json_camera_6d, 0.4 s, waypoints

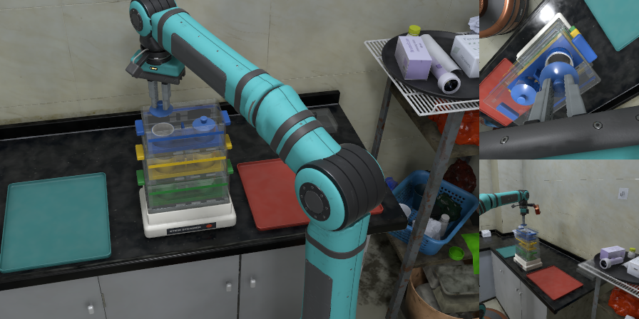R -183 -132 1373, -3 76 64, -96 -19 19, 16. Base. Camera 1893, 2 -76 -65
{"arm": {"position": [-0.183, -0.132, 1.373], "rotation": [-0.269, 0.615, -0.741, -0.963, -0.193, 0.190], "gripper": 0.016}, "base": [0.000, 0.000, 0.000]}

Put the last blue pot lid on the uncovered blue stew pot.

{"arm": {"position": [-0.184, -0.110, 1.391], "rotation": [-0.269, 0.615, -0.741, -0.963, -0.193, 0.189], "gripper": 0.000}, "base": [0.000, 0.000, 0.000]}
